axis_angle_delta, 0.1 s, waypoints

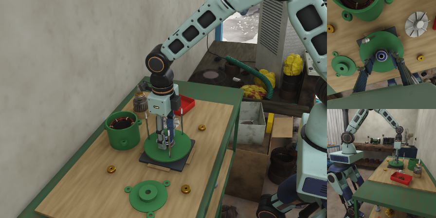R 499 91 77, 0 0 -100, -6 -100 0, 54. Base. Camera 203 735 683, 35 -75 -57, -92 -37 -7

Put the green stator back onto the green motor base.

position: 0.0 0.0 3.6; rotation: 0.06 0.29 0.96 0.5; gripper: 5.4
base: 0.0 0.0 0.0
